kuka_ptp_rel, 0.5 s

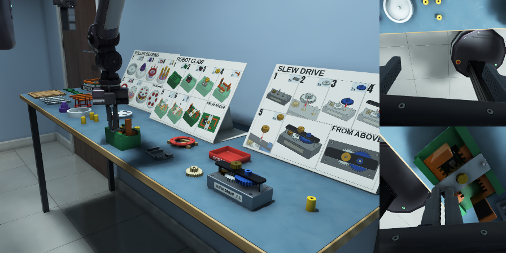R joints 96 -8 -127 87 -53 7 -60, 395 66 74, 0 0 -100, 91 -41 0, 5. L joints 9 128 2 125 -75 37 128, 348 376 383, 0 0 -100, 0 -100 0, 110. Torso joints 810. Base. Camera 82 -943 375, 49 82 -29, 86 -51 0

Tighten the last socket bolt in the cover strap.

R: PTP_REL {A1 -9.11, A2 5.24, A3 10.31, A4 -2.38, A5 -10.60, A6 -8.66, A7 48.53}
R: GRIP(0.0)
L: PTP_REL {A1 -0.08, A2 0.00, A3 -0.01, A4 -0.07, A5 0.03, A6 -0.01, A7 -0.05}
